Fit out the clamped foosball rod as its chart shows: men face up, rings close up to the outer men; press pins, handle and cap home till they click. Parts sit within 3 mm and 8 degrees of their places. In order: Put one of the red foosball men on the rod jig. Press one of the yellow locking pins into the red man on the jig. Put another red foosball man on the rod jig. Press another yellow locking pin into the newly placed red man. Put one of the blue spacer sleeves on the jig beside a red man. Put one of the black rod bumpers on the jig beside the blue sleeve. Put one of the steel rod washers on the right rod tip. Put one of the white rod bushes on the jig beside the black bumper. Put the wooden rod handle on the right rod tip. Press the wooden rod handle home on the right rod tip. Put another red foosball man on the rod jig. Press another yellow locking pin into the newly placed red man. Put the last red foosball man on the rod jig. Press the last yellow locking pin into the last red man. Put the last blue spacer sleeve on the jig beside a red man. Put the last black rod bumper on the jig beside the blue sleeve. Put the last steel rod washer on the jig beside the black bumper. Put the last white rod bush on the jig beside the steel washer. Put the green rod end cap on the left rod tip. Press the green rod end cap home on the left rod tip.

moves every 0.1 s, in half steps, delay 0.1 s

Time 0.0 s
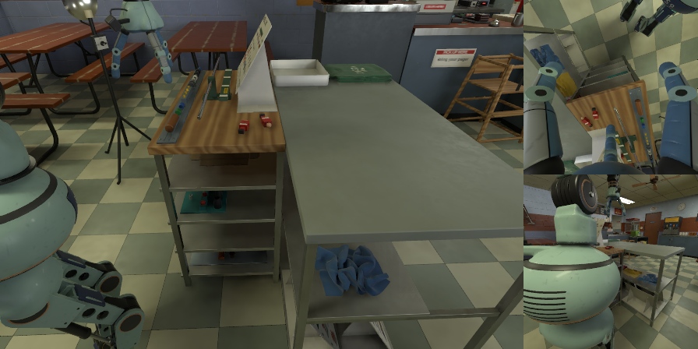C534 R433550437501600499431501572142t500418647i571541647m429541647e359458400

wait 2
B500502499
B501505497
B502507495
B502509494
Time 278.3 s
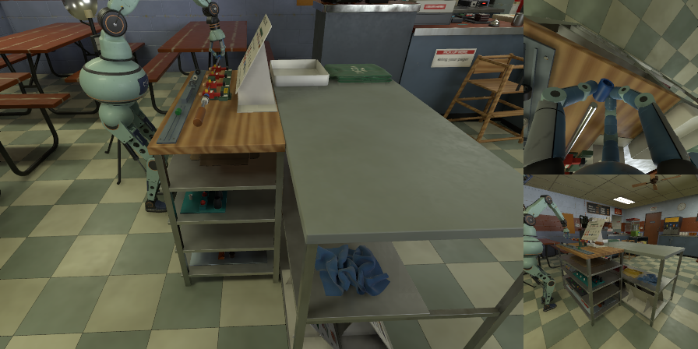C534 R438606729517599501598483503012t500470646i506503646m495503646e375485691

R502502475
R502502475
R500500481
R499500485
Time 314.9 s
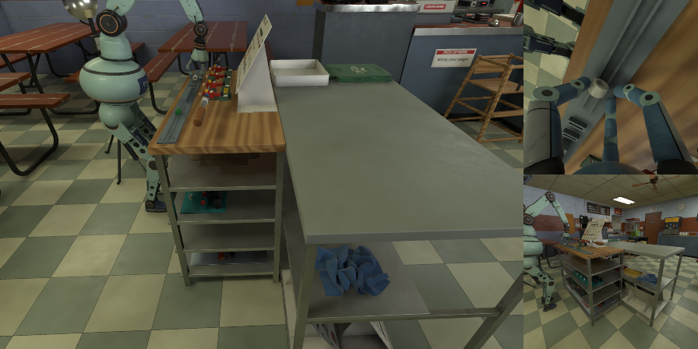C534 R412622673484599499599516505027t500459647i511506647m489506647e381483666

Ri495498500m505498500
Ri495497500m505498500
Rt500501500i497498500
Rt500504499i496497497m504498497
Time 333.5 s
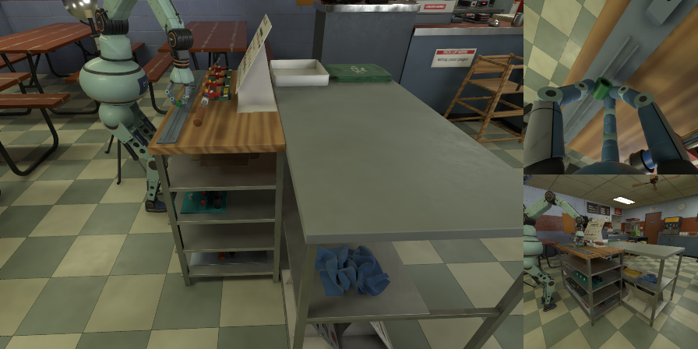C534 R416615561488599499596512525014t500466646i507502646m496500646e376497610

R501488611506450496500
R499490608506448496500
R501490611506448496500
R501490609506450496500
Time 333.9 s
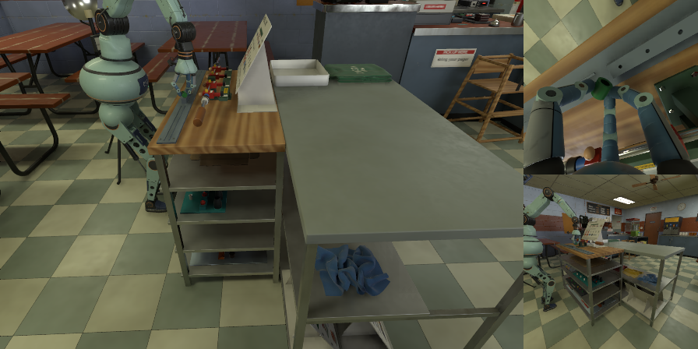C534 R416613586493600498580507560014t500466646i507502646m496500646e374486624

R501490611504450495500
R501490609503450497500
R499490608503450497500
R499490608504450495500
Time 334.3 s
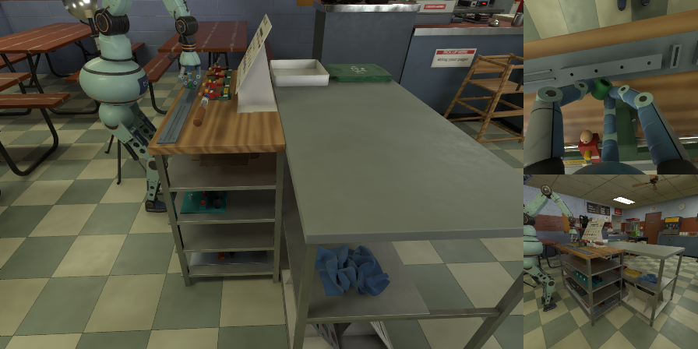C534 R417611607496600498555504584014t500466646i507502646m496500646e373480634

R501490611504450495500
R501490609503450497500
R501490609501448496500
R502490607501450496500
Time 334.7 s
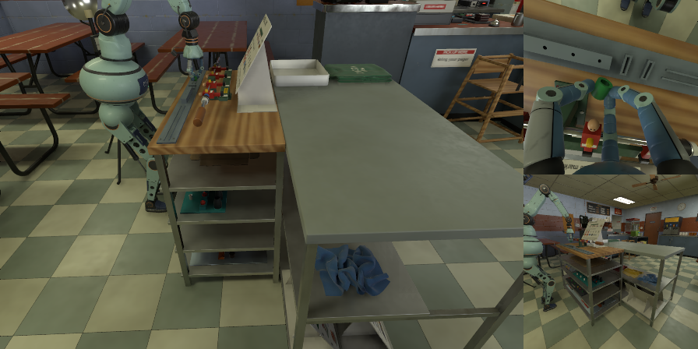C534 R417608634500600498514502599014t500466646i507502646m496500646e369474648

R501490611501450496500
R501490611501450496500
R501490609499448496500
R501492609499448496500
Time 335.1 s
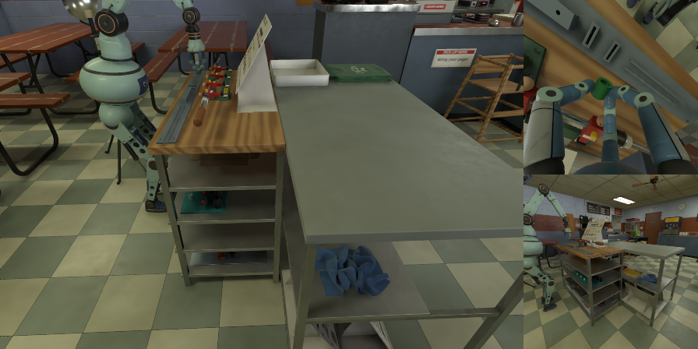C534 R417606659504600498475503597014t500466646i507502646m496500646e366471659

R503490610499450496500
R504490608499450496500
R503490610499450496500
R501492611498450495500
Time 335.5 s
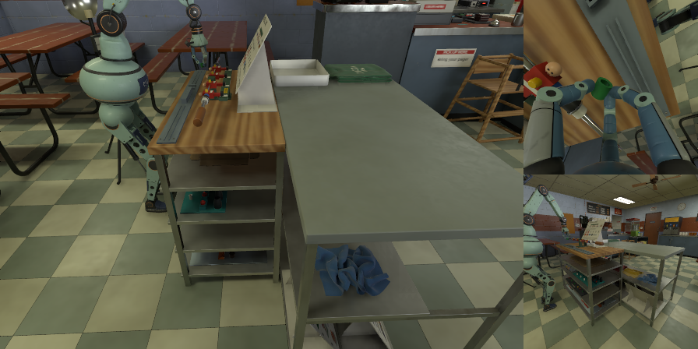C534 R418604683508600498440506580014t500466646i507502646m496500646e364471669

R501492609498450495500
R501490609498450495500
R501490609495448496500
R504492608495448496500
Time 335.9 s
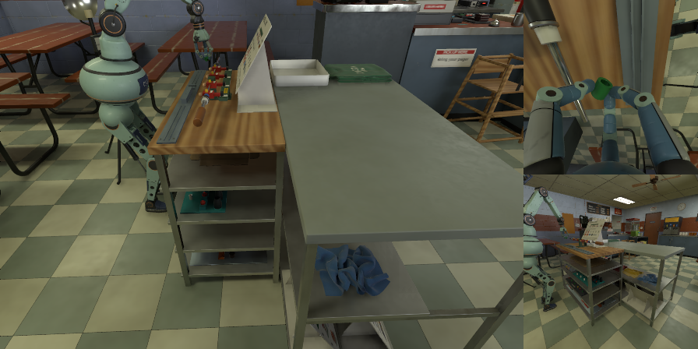C534 R418602708512599498414511550014t500466646i507502646m496500646e363472679

R511496606495448496500
R532512588493444495500
R555526566493442495500
R557530535495456496500
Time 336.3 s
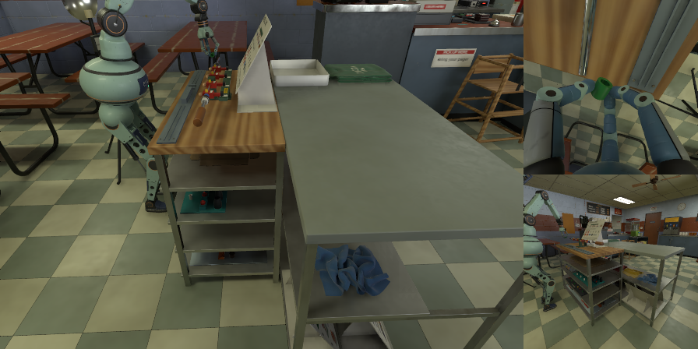C534 R425604727516599498402516510014t500466646i507502646m496500646e368479690

R545526510497472497500
R525514501499486497500
hold
hold
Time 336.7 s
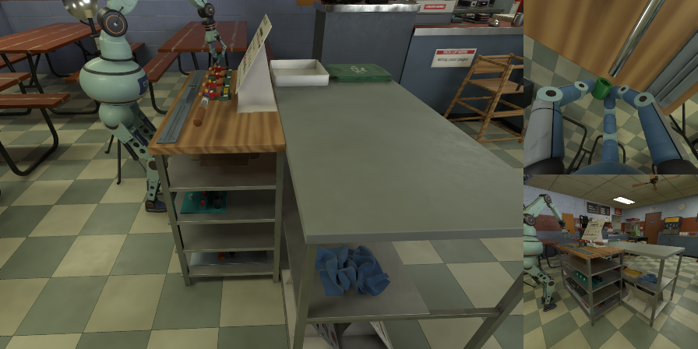C534 R431607729517599498402517496014t500466646i507502646m496500646e372484692

hold
hold
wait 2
R498500489504500499500
R497498478
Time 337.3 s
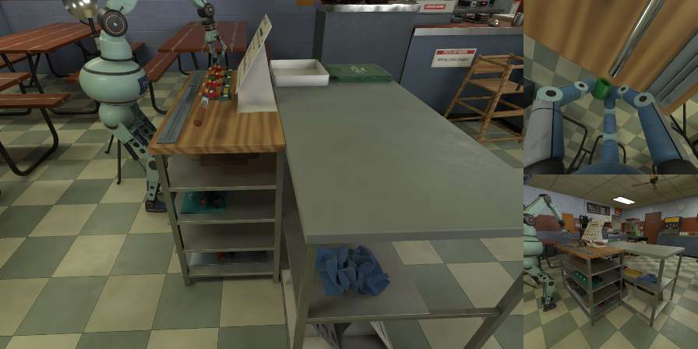C534 R431607729517598499402517497014t500466646i507502646m496500646e372483692

R499498478504500499500
R500500483
R502500488
R500500489
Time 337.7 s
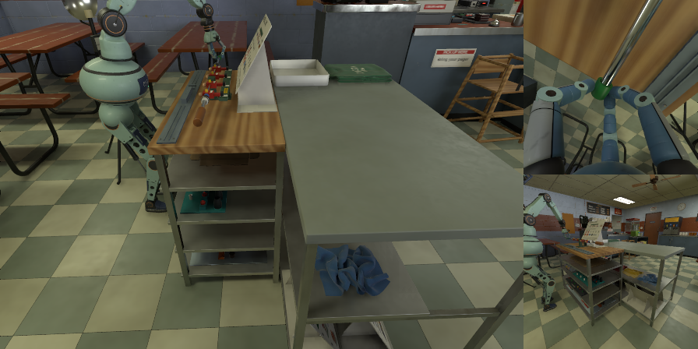C534 R431607724518598502402518497014t500466646i507502646m496500646e372481688

R501500492
hold
hold
hold
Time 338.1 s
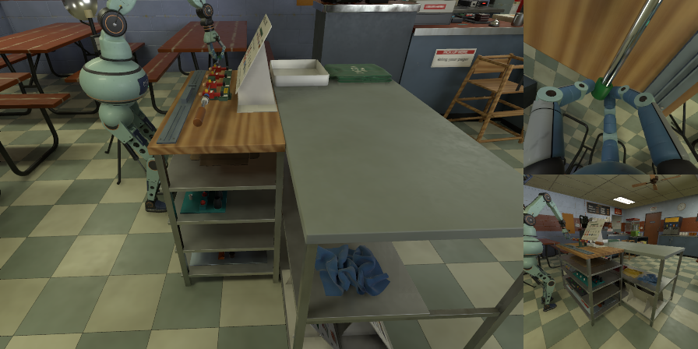C534 R431607723518598502402518497014t500466646i507502646m496501647e372481688

R501500496504498501500
R503500492506496500500
R503500492
hold
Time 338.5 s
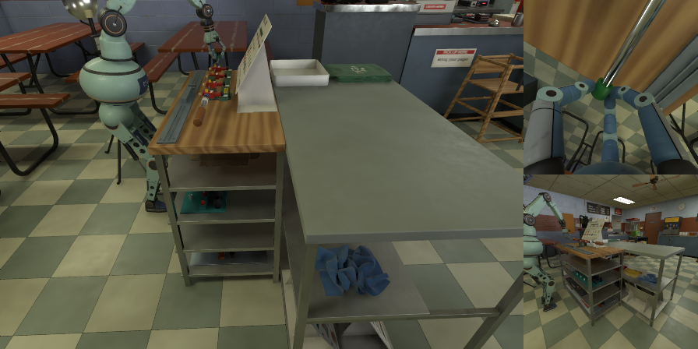C534 R431607722517598505402518496014t500467646i507502646m496501647e372481686

hold
R500502500502500501500t500507499i489495494m512494493
Rt500502500i496498498m504498498
Rt500499500i501500500m499500500
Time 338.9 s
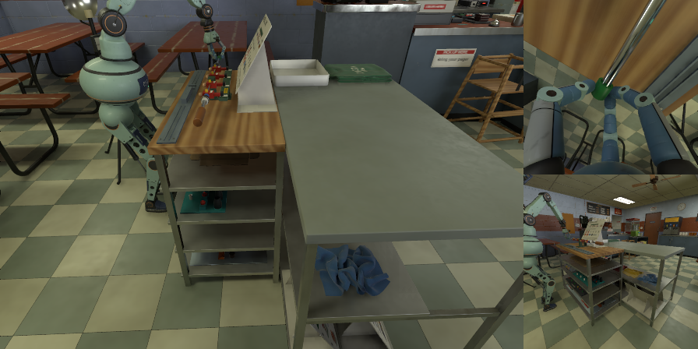C534 R431607722517598505402517496014t500466646i507503647m496501647e372480686

Rt500497500i503501500m497501500
Rt500495499i504502499m496502499
Rt500482500i523514500m474515499
Rt500483500i525516500m466520498
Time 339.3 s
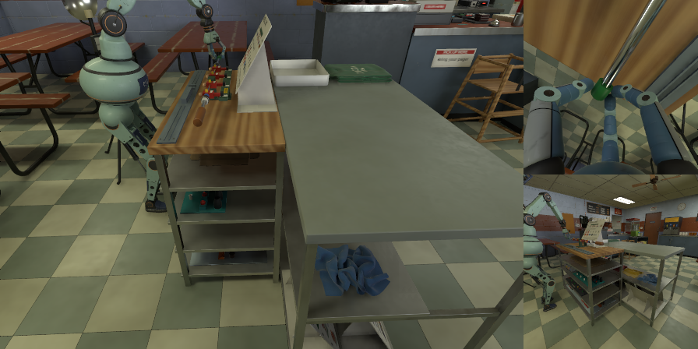C534 R431607722517598505402517496029t500459646i513506646m489505647e372481686

Rt500490500m474516499
Rt500502501m488508500
Rt500507501
Rt500509500
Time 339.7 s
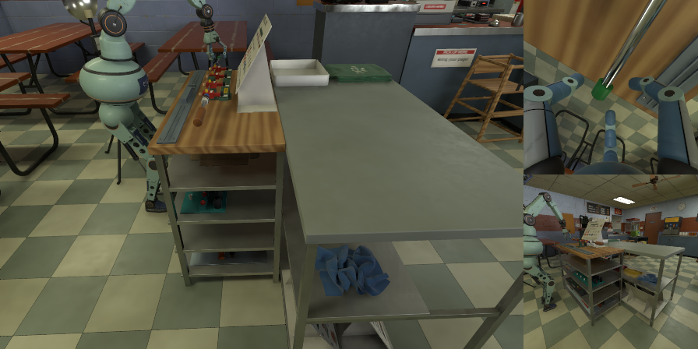C534 R431607722517598505402517496069t500452647i534519647m465520646e372481686

Rt500508500m501500500
hold
hold
hold
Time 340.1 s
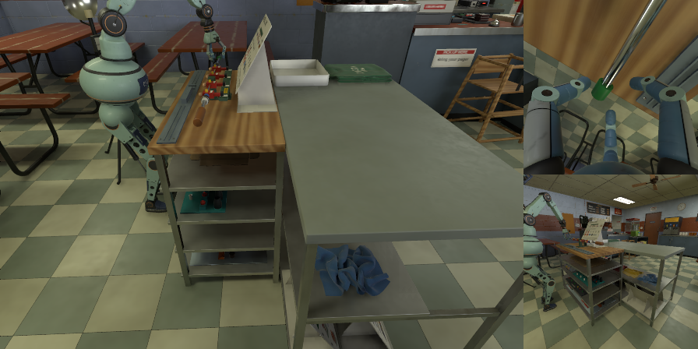C534 R431607722517598505402517496064t500460647i534520647m465520646e372481686

R503500499
R504500501498500499500
R502504513494500500500
R499508527492502499500
R494506534
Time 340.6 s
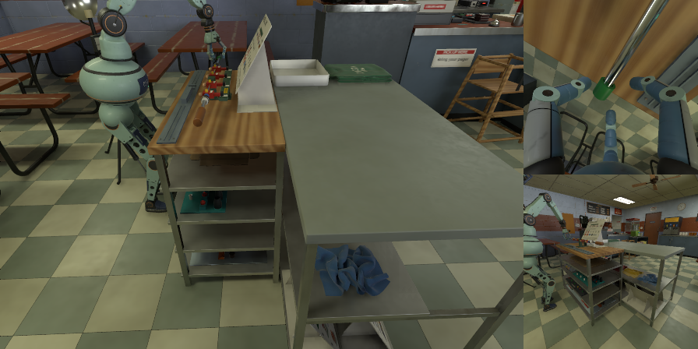C534 R432608725518598502402518496064t500460647i535520647m465520646e372482689

R487502531
R476500519
R469500504500500500500
R477500492
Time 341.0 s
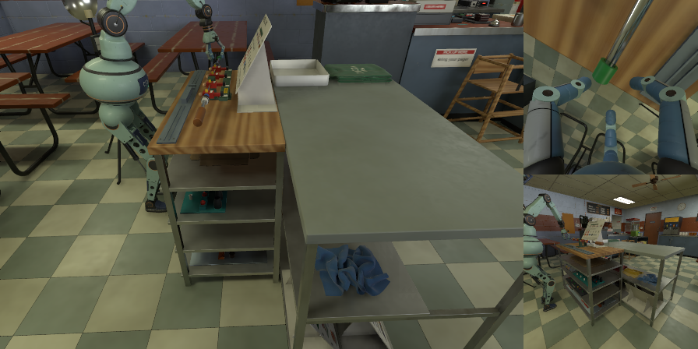C534 R427608729518598501402518496064t500460647i535520647m465520646e370482691

R488500485
R497500480
R501500479
R501500479
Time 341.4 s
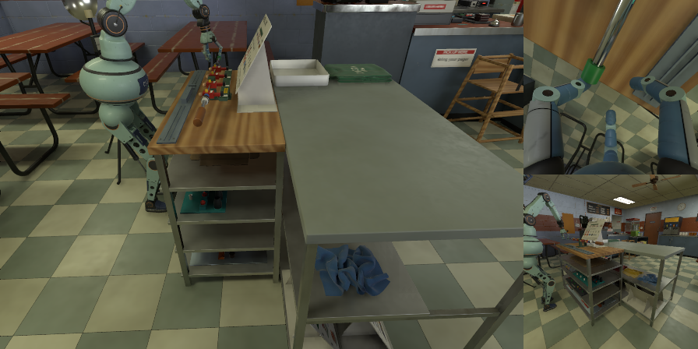C534 R426608726518598501402518496064t500460647i535520647m465520646e370480689

R498502476
R499502478
R499502478
hold
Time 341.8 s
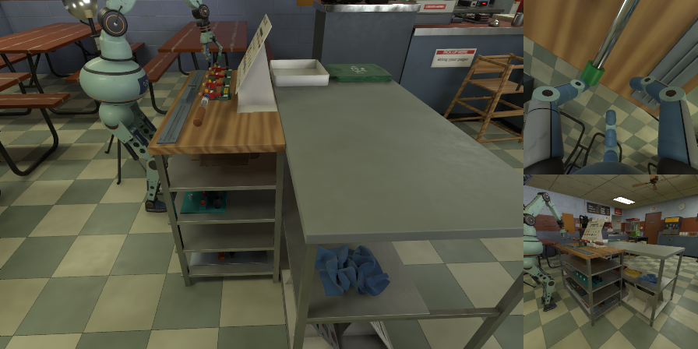C534 R426608725518598502402518493064t500460647i535520647m465520646e369480688

hold
R501502498
R502502513t500501499
R518502515
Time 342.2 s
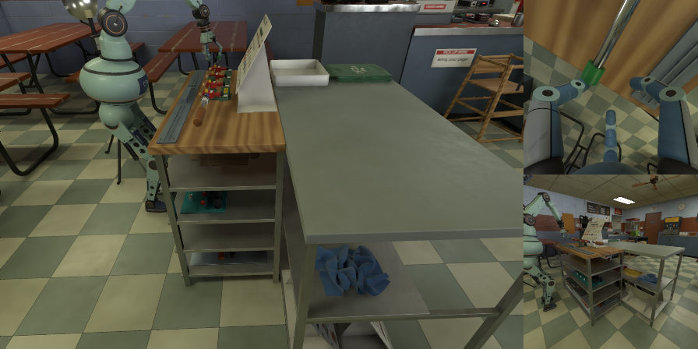C534 R426608726518598501402518494063t500461646i535520647m465520646e370480689

R532500511
R535500498
R526500480t500500501
R515500452
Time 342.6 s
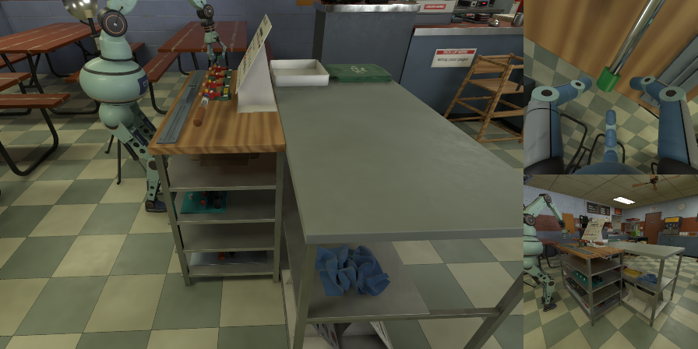C534 R432609725517598501402517496064t500460646i535520647m465520646e373483689

R503500433
R492500446
R487500472
R486500493
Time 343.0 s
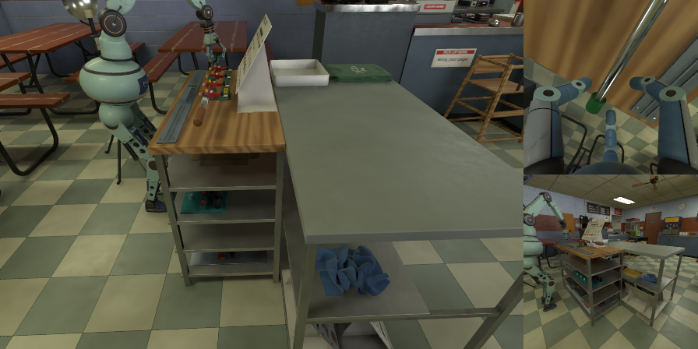C534 R431609714518598501402518496064t500461647i535520647m465520646e372480684

R489500502
R494500511
R497500514
R499500510
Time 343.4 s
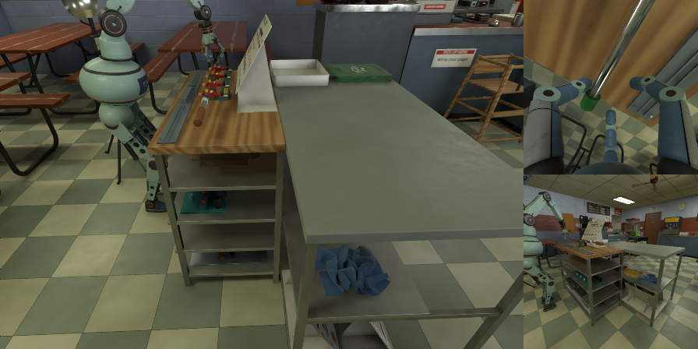C534 R430609716518598501402518496064t500461647i535520647m465520646e371480684

hold
hold
R497500503t500500499
R496500505
R497500508
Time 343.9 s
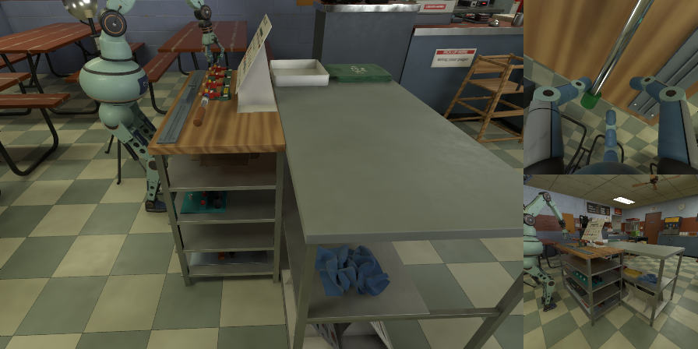C534 R429609717518598501402518496064t500460647i535520647m465520646e371480685

R499500508
R499498508
Rt500503500
R497500503t500504500
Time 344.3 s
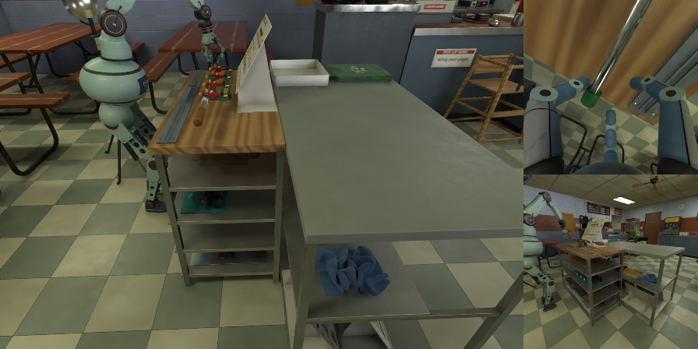C534 R429608718518598501402518497066t500457647i535520647m465520646e371480686

Rt500505500
Rt500506499
Rt500507499
Rt500507499
Rt500508499
R498500499
R500500489t500508499
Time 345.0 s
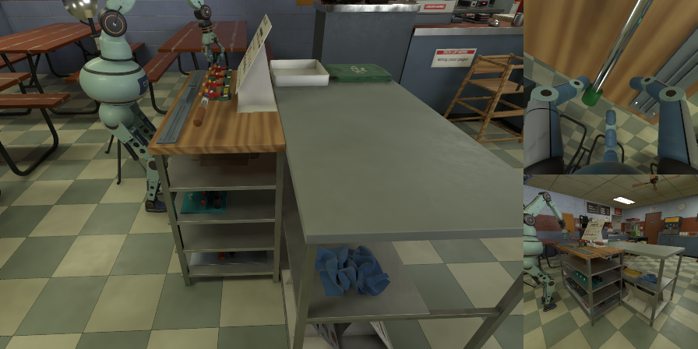C534 R429608718518598501402518496066t500457647i535520647m465520646e371480686

R500500481t500508499
R504492482
R508478490
R506458496
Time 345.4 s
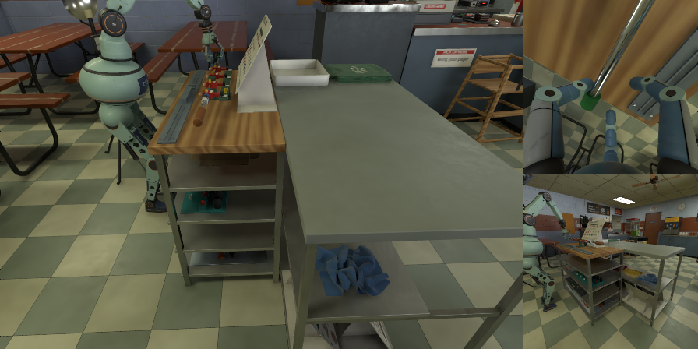C534 R430608715518598501402518496062t500463646i535520647m465520646e371479684

R498440495499500502500t500493500i504502500m497502500
R478432479500500506500t500482500i511507500m489506500
R456432463500500511500
R445428453500500513500i508505500
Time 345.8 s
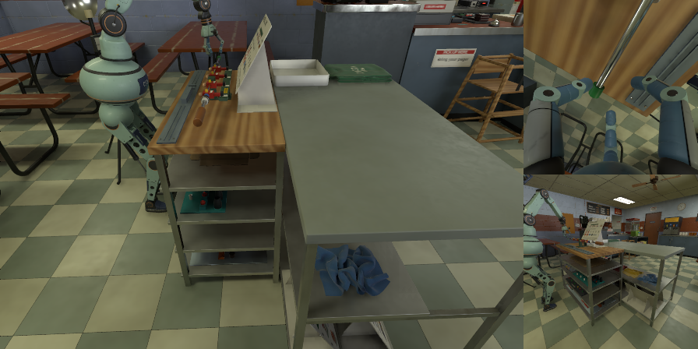C534 R427594712515599501401515496076t500454646i540523647m460523647e361471677

R442428449499500515500t500496500
R443430452498500516500
R446434455499500515500
R458446464498500512500
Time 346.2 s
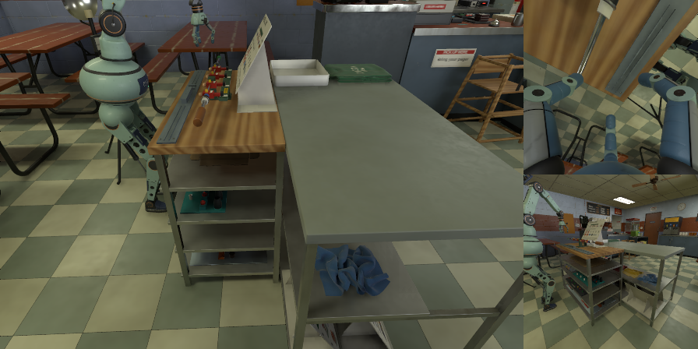C534 R416580702507600501400507496089t500448646i545526647m455526646e350464670

R469462474499498510500
R484480486
hold
hold
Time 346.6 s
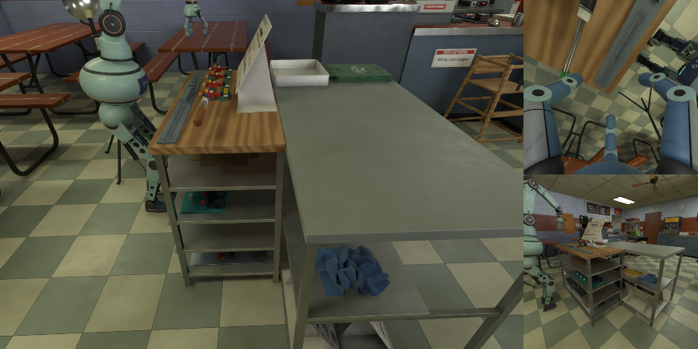C534 R409571696501600501400501495089t500447646i546527647m455526646e342460665

hold
hold
hold
hold
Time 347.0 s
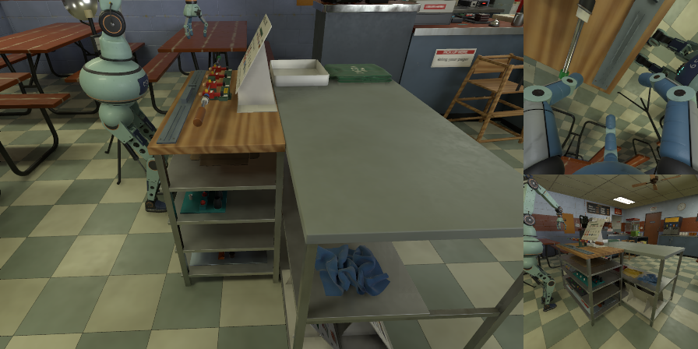C534 R409571696500600500400500495089t500447646i546527647m455526646e342461665

hold
hold
hold
hold
